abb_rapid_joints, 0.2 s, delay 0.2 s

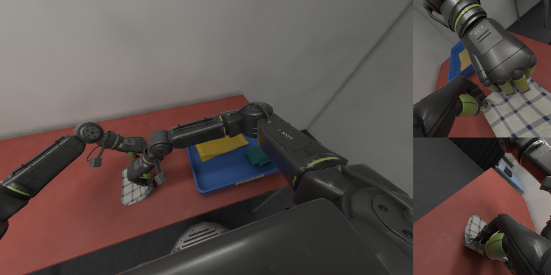R joints 73 10 -97 95 75 -44 -5, 363 142 69, 0 1 -100, -1 100 1, 0, tips 15 35 125, 23 50 125, 5 51 125, -13 49 123, -28 48 110. L joints 56 44 -65 90 95 -67 -54, 468 148 69, -1 1 -100, -1 100 1, 0, tips 17 -45 125, 20 -60 125, 4 -56 126, -13 -50 122, -28 -53 109. Torso joints 465. Base. Camera 96 -20 608, 59 -19 -78, -30 -96 0
T_ROB_R: MoveAbsJ [73.2,9.9,-96.7,94.9,75.1,-44.5,-4.6], vmax, fine, tool0;
T_ROB_R: g_MoveTo 0.4;
T_ROB_R: Set_thumb [14.9,35.0,124.8];
T_ROB_R: Set_index [22.6,50.1,125.4];
T_ROB_R: Set_middle [4.6,50.6,125.2];
T_ROB_R: Set_ring [-13.3,49.2,122.6];
T_ROB_R: Set_little [-27.9,48.4,109.6];
T_ROB_L: MoveAbsJ [56.1,43.7,-65.0,89.7,95.0,-67.1,-54.4], vmax, fine, tool0;
T_ROB_L: g_MoveTo 0.0;
T_ROB_L: Set_thumb [16.8,-45.3,124.6];
T_ROB_L: Set_index [20.2,-59.9,125.4];
T_ROB_L: Set_middle [3.9,-56.0,126.1];
T_ROB_L: Set_ring [-12.7,-50.5,121.8];
T_ROB_L: Set_little [-28.0,-53.4,109.4];
Set_torso [465.1];
Set_base [0.0,0.0,0.0];

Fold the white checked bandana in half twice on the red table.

T_ROB_R: MoveAbsJ [70.7,16.1,-100.1,96.8,74.6,-40.8,-8.6], vmax, fine, tool0;
T_ROB_R: g_MoveTo 0.0;
T_ROB_R: Set_thumb [17.4,58.2,115.9];
T_ROB_R: Set_index [20.2,39.4,120.6];
T_ROB_R: Set_middle [4.9,46.2,122.6];
T_ROB_R: Set_ring [-12.5,47.6,121.6];
T_ROB_R: Set_little [-27.8,48.4,109.6];
T_ROB_L: MoveAbsJ [53.9,37.1,-67.6,86.1,90.1,-62.7,-52.7], vmax, fine, tool0;
T_ROB_L: g_MoveTo 0.5;
T_ROB_L: Set_thumb [17.4,-66.1,115.5];
T_ROB_L: Set_index [20.0,-48.4,121.4];
T_ROB_L: Set_middle [4.6,-48.6,122.8];
T_ROB_L: Set_ring [-12.7,-51.1,121.8];
T_ROB_L: Set_little [-27.9,-53.3,109.4];
Set_base [0.2,0.0,0.0];
